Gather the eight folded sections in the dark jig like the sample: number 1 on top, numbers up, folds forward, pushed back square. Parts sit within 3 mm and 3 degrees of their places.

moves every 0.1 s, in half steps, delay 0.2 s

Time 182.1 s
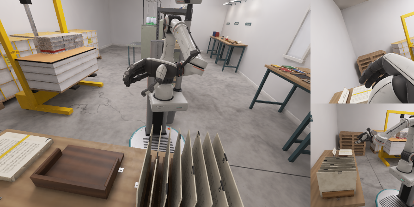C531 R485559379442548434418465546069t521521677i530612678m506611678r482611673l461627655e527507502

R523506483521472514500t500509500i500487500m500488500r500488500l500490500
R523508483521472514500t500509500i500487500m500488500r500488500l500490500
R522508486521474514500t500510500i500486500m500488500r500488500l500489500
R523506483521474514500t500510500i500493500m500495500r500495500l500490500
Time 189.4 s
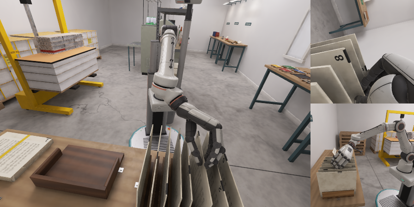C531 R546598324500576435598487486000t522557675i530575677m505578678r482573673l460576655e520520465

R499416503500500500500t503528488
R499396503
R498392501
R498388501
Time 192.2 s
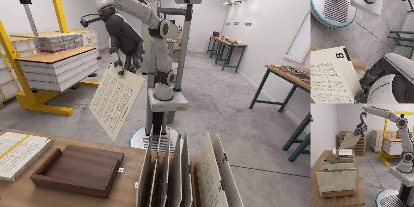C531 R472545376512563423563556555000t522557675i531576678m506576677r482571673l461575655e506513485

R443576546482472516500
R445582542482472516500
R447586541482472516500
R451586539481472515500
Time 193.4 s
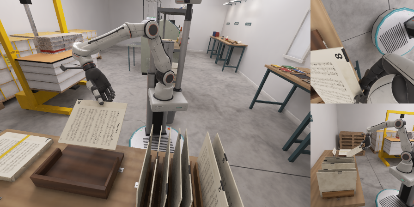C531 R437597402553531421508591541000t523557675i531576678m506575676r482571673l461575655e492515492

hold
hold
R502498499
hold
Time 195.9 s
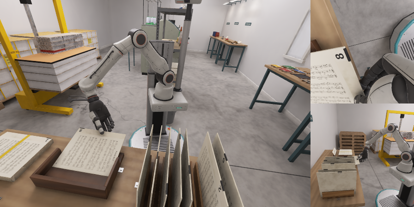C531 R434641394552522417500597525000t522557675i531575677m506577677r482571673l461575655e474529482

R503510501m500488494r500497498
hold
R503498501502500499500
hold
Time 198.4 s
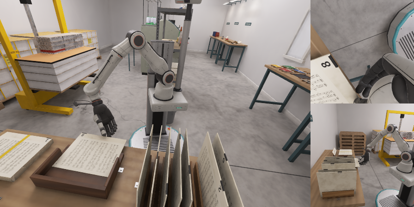C531 R434648401544522413511595530012t521550676i529583678m505584678r482580672l461585655e472530483

R505476504514518479500r500501500
R501482488513516482500
R498490470512516485500
R495496453513518482500
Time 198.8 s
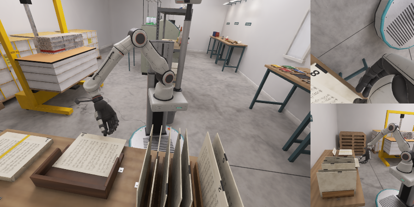C531 R434644402534526410531588537013t521549676i530584678m505584678r482584672l461588655e474527485

R495496444514518479500
R496498446511516483500
R496498454507514487500
R496498466504508491500
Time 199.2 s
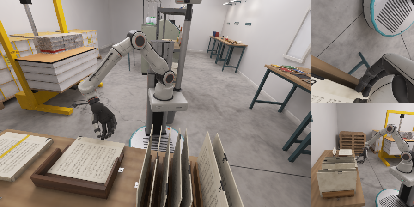C531 R433643391526532409548578540014t521549676i530584678m505584678r482584672l461588655e473530481

R498498474502504495500
R499498485
Ri499499500
hold
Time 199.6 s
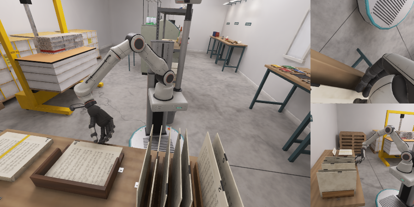C531 R432644384523534409555573541014t521549676i530585678m505584678r482584672l461588655e472533476

hold
R503488505501504497500i500497500
R507476514504506495500
R518458518508510494500
R533444512511514490500i501500500
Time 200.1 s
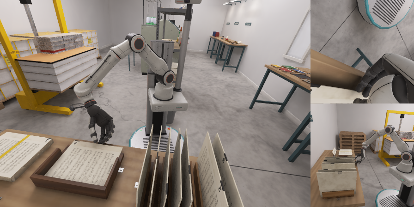C531 R432643385522534408556572540014t521549676i529585678m505584678r482584672l461588655e472533477

R553432493514518488500i500501500
R567428474517520489500
R574424464519520488500
R574422461518518486500
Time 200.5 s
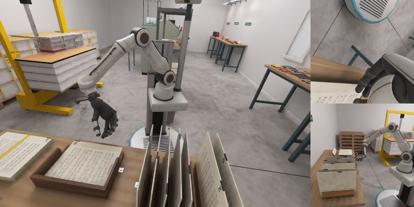C531 R438632386514540409565565539013t521549676i530583678m505584678r482584672l461588655e481524481

R574422461517518484500
R574424461515518485500
R574422461514520484500
R574422461513520482500
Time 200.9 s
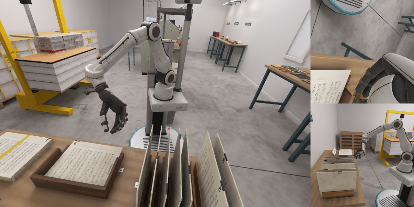C531 R454616378504552415577553536013t521549676i530584678m505584678r482584672l461588655e495516484

R573422459513518482500
R575426458513518482500
R581432455512518480500
R583444456509520479500
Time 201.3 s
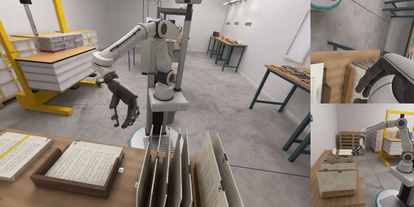C531 R470600370497562421588539528013t521549676i530584678m505584678r482584672l461588655e505513486

R588454452508520477500
R591466450508520476500
R593480449508520476500
R594490451506520477500
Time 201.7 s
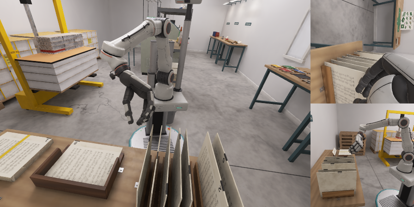C531 R488587360495569428596523516013t521549676i530584678m505584678r482584672l461588655e510512486

R596498450503520476500
R594504451503520476500
R589506453501518477500
R580504458500516478500
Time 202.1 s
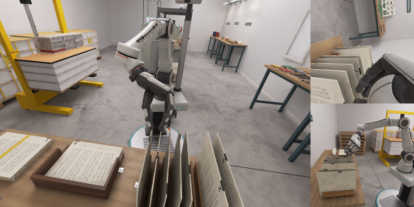C531 R509585349497575434600505500013t521549676i530584678m505584678r482584672l461588655e514512482

R558504472499512485500
R535502484497506490500
R515500494497502495500
R504500498
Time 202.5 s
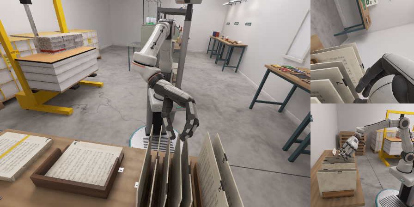C531 R526586340499577436599490487013t521549676i530584678m505584678r482584672l461588655e517513479

hold
hold
hold
hold
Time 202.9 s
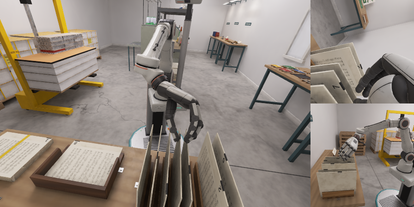C531 R529586339500576435598488486013t521549676i530584678m505584678r482584672l461588655e517513479

hold
R497498504
hold
R499498503
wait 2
R498510492
R495522478
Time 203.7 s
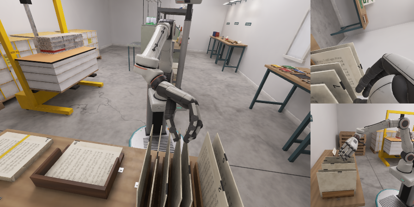C531 R528586339501576435598488487013t521549676i530584678m505584678r482584672l461588655e517513479

R493534465
R492540459
R492536463
R493524474
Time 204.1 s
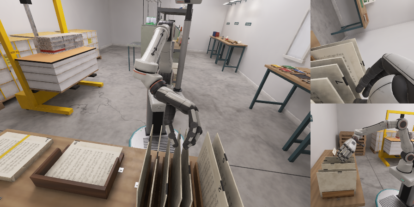C531 R527591334501576435598488487013t521549676i530584678m505584678r482584672l461588655e516516473

R496510488
hold
hold
Ri501501500
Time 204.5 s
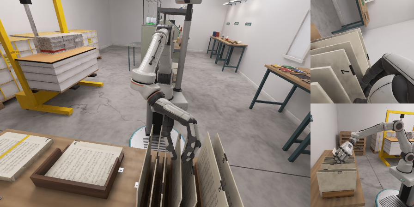C531 R526597328501576435598488487012t521550676i529583678m505584678r482584672l461588655e514520466

Rt501501501i500497500m500496500r500497500l500496500
R498500501t500503501i500495500m500494500r500496500l500494500
R500500500t500504500r500496500
R500498500t500506500i500494500m500494500r500495500l500494500
R500498500t500506500i500495500m500494500r500495500l500494500
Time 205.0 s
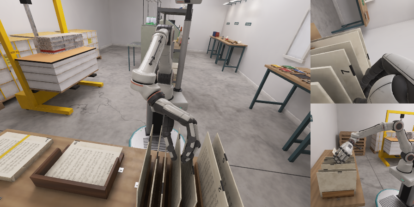C531 R526597328500576435598488487009t521551677i530581678m505581678r482582672l461585655e514520466

Rt500501500i500499500m500499500r500495500l500494500
R500500500t502513495i500495497m501496497r500494500
R499502498t503526489i499489494m501494495
R500498500t504533486i499484493m501490495
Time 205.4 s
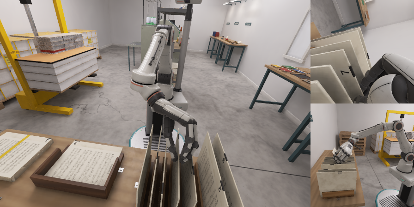C531 R526597328500576435598488487001t521554678i530576679m505577679r482576672l461577655e514520466

R499484503t504530487l500499500
R499462503m501489495
R500432500
R500408500
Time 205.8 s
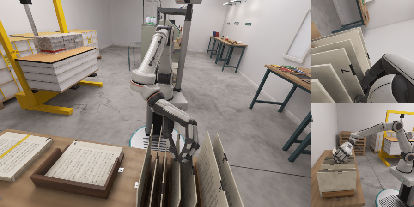C531 R526597327501576435598488487000t521557676i530576677m506578678r482572673l461575655e514520466

R501392502
R499388503
R498388501
R498388501
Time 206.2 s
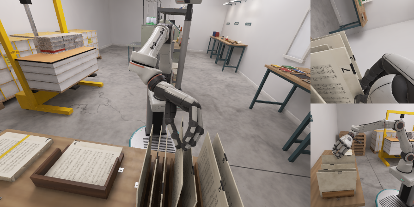C531 R526579327501576435598488487000t522558676i531576678m507577678r482572672l461575655e515518469

R500388500
R500388500
R497392504
R491404509499496503500
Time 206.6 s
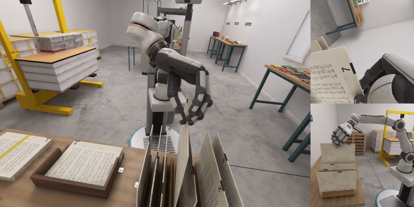C531 R526554327501576435598488487000t522558676i531576678m507577678r482572672l461575655e515518469

R473434521500490509500
R452464534500482513500
R435486548499476519500
R426500557500472521500
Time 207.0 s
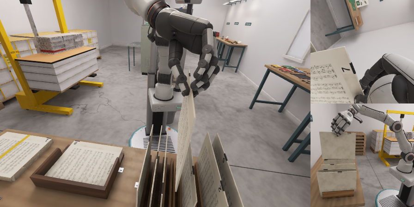C531 R523535330500577436599491490000t522558676i531576678m507577678r482572673l461575655e512522464

R423502561499470523500
R421504560500470525500
R423506561499470523500
R423508561497470524500
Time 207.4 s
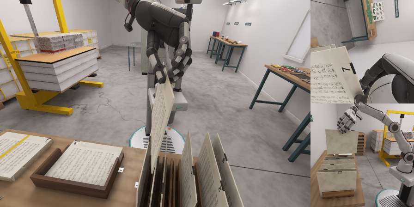C531 R508533341501575434599507510000t522558676i531576678m507577678r482572672l461575655e506523463

R423506563495472525500
R425508564494472523500
R427514563494470523500
R430520560493470522500
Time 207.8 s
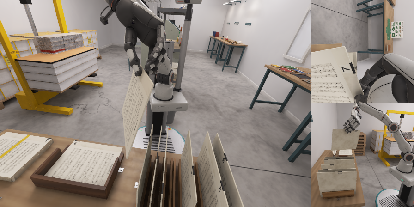C531 R491534353502573431591526531000t522558676i531576678m507577678r482572672l461575655e501523465

R432530556491470521500
R436536554489470522500
R439544552489470522500
R445548549488472520500t502529488i498482493
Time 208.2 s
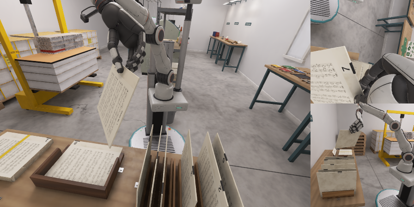C531 R475538365507568427577543547000t522558676i531576678m507577678r482572672l461575655e499520473

R447558546485472519500
R449566545483472520500
R452574541482472518500
R453578540483472516500
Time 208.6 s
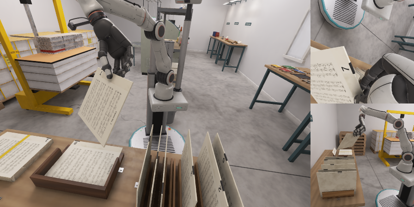C531 R462549375514560422557560556000t522558676i530577678m507576677r482572672l461575655e500515482

R455586539483472516500
R458588536481474515500
R457588534478474514500
R457588534480474513500
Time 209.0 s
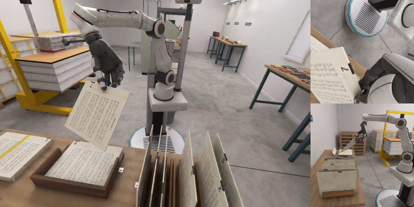C531 R451566383526551418536573557000t522557676i530577678m507576677r482572672l461575655e501513488

R455590535479472511500
R456590532478472509500
R459584530477476508500
R464576526480480506500
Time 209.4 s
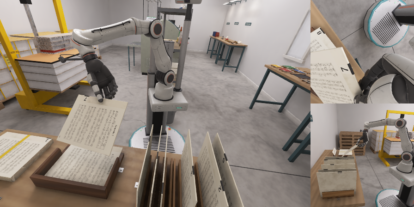C531 R442585390541540418518585550000t523557676i530577678m507576677r482572672l461575655e496514490

R476554519487486505500
R485532510491492505500
R496512505i498481492m500493497
hold
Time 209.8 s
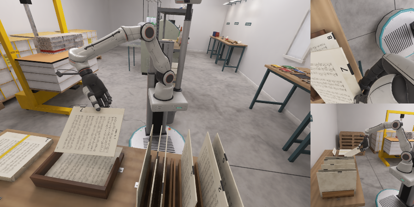C531 R434601396553529421507592539000t523557676i530577678m507575677r482572672l461575655e486519488

hold
hold
hold
hold
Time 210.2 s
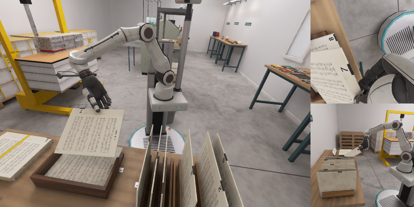C531 R434603396554529421505593537000t523557676i530577678m506575677r482572672l461575655e485519488

R503496501
R504496500
hold
hold
R502500499
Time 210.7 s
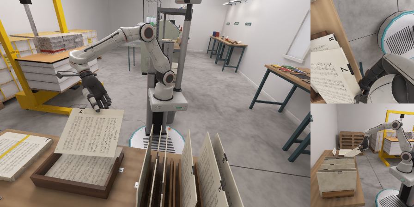C531 R434603396554529421505593538000t523557676i530577678m506575677r482572672l461575655e485519488

R502508495499500503500
R501522488498502505500
R500544482500506509500
R499564480501506511500t501529487
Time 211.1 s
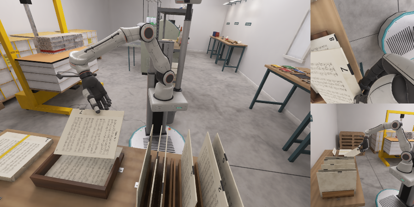C531 R434604395553530421504593538000t523557676i530577678m506575677r482572672l461575655e485519488

R502580490497504508500
R505590504493502504500
R504598516488502502500
R504600520484502504500
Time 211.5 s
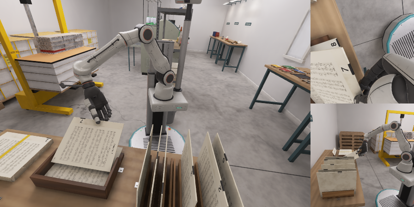C531 R433620391549532419500593536000t522557676i530577678m506575677r482572672l461575655e484521485

R505594518484502504500
R505578509486502503500
R504554503492502502500
R501532502
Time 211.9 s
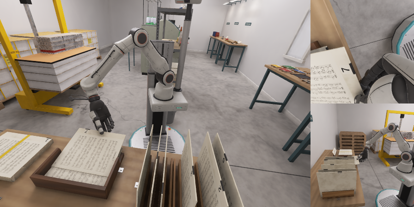C531 R434640394549522416498597525000t521558676i530576678m506577678r482572672l461575655e476526483

R501514502m500489495
hold
hold
hold
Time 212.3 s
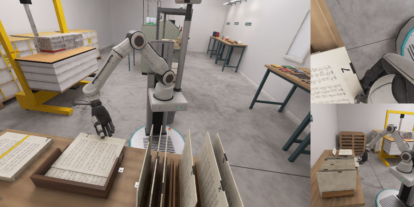C531 R434647394548520415498597522000t521558676i530576678m506578679r482572672l461575655e472530482

R503500501t501514495i499491496m500494497
Rt501500500i500500501m500499500
Rt500499500i500501500m500501500r500501500l500501500
R501500502t500499500i500502500m500502500r500502500l500502500
Rt500499499i500502499m500502499r500503500l500503500
R502500504t500498500i500503500m500503500r500504500l500504500
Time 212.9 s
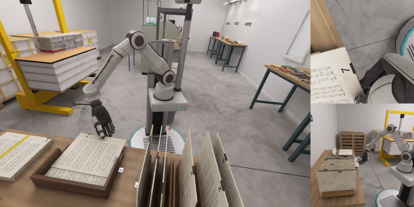C531 R434647394548521415498597523001t521556676i530577679m505580679r482572672l461575655e472530482

R504500507503504496500t501494500i500506500m500504500r500510500l500508500
R506500515505508493500t501493501i500505500m500503500r500510500l500508500
R507496526510512488500t501495500l500508500
R508492532513518482500t500499500
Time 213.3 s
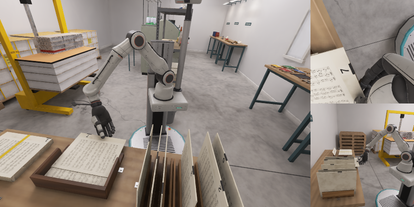C531 R434648395547521415499597524007t521553676i530581678m505583679r482577672l461580655e472530482

R508482523516522478500
R507474512517522477500
R504474500516520478500
R504480491514518479500
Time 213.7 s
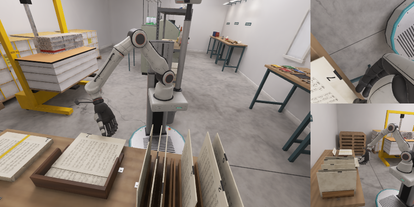C531 R434646400538524411515594532014t521549676i530584678m505584679r482585672l461588655e474527485

R499486469515520476500
R495494448515520476500
R494498442514518479500
R495498448511516483500
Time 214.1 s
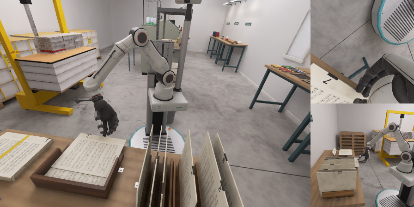C531 R434642398528529409537585538014t521549676i530584678m505584679r482585672l461588655e476526484

R496498459505512488500
R497498468502508495500
R498498483501504497500
hold
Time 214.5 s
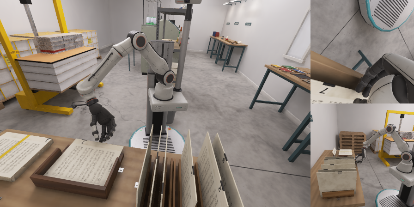C531 R433642386521534408552575540014t521549676i530584678m505584679r482585672l461588655e474531478

R501498493i500497500
hold
R502496495i500496499
R504488503499502498500
R507476512502506495500
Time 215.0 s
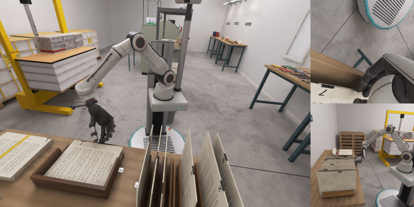C531 R432642385520535409554574540015t521549676i530586679m505584679r482585672l461588655e474532477

R516458514507512492500i499496499
R531446508512516489500i499500500
R549436486518520486500i500501500
R561430466521524484500i500502500
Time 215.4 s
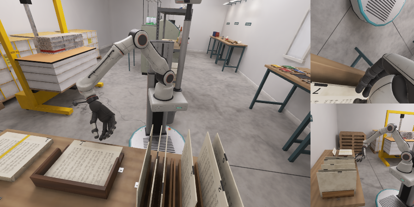C531 R434636386516538409561569539013t521549676i530582678m505584679r482585672l461588655e477528479

R567428456521526484500
R568428453520524483500
R568428453518524479500
R568426453517524477500
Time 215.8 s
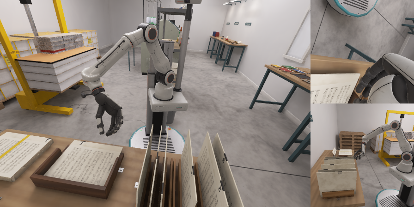C531 R447622379503551414575555536014t521549676i529583678m505584679r482585672l461588655e489520481

R568426453517524477500
R568426453515524476500
R567426451512524476500
R567426451511524474500
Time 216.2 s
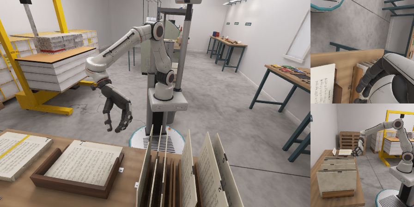C531 R461606369496563423589537526014t521549676i529584678m505584679r482585672l461588655e498516482

R569432450510524472500
R572440448510524472500
R576454447507524471500
R576468447506522472500
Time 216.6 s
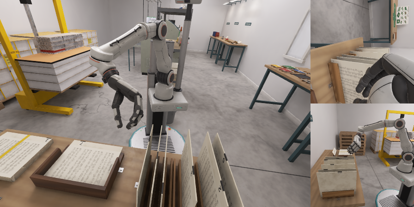C531 R477592359495572431598516510014t521549676i529584678m505584679r482585672l461588655e503515481

R576482447503522471500
R572492448499520473500
R553500463499514480500
R534502478498510488500
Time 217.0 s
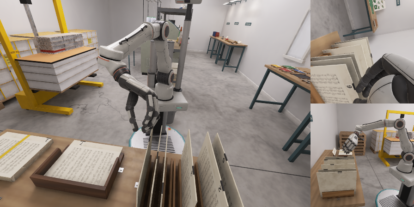C531 R494586347499576435600495493014t521549676i529584678m505584679r482585672l461588655e506515478

R514500493
hold
R499498503
hold
